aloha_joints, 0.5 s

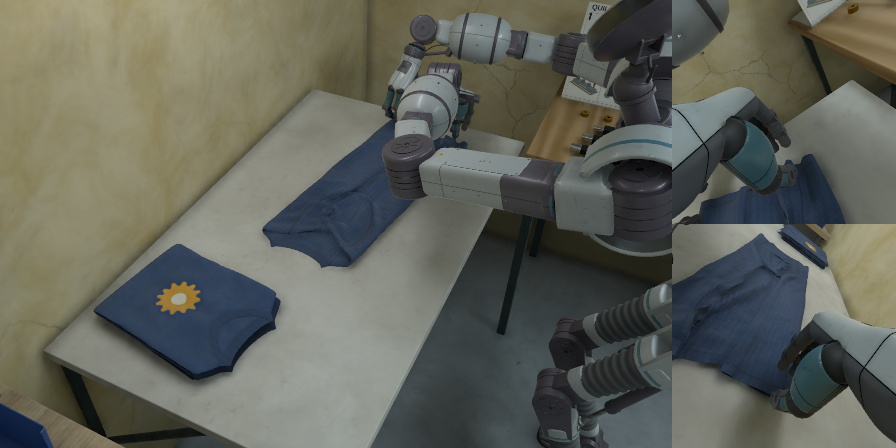R joints 81 58 -49 75 104 -76 -68, 764 -443 856, 1 0 -100, 27 96 0, 33, tips 21 32 153, 30 84 155, 6 85 154. L joints 104 -6 -90 79 82 -52 -11, 573 -423 857, 0 0 -100, 7 100 0, 30, tips 22 -34 152, 30 -82 154, 6 -85 154. Torso joints 420. Base. Camera 153 1284 1989, 33 -68 -66, -90 -43 -1
[1.808, -0.102, -1.569, 1.382, 1.430, -0.914, -0.197, 0.25, 0.022, -0.034, 0.152, 0.030, -0.082, 0.154, 0.006, -0.085, 0.154, 1.422, 1.011, -0.863, 1.311, 1.807, -1.335, -1.180, 0.27, 0.021, 0.032, 0.153, 0.030, 0.084, 0.155, 0.006, 0.085, 0.154, 0.420, 0.000, 0.000, 0.000]

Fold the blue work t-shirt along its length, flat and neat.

[1.785, -0.104, -1.578, 1.368, 1.416, -0.900, -0.210, 0.30, 0.021, -0.029, 0.153, 0.030, -0.085, 0.154, 0.006, -0.087, 0.155, 1.401, 1.004, -0.861, 1.302, 1.802, -1.319, -1.197, 0.27, 0.021, 0.032, 0.153, 0.030, 0.083, 0.154, 0.006, 0.085, 0.154, 0.420, 0.000, 0.000, 0.000]
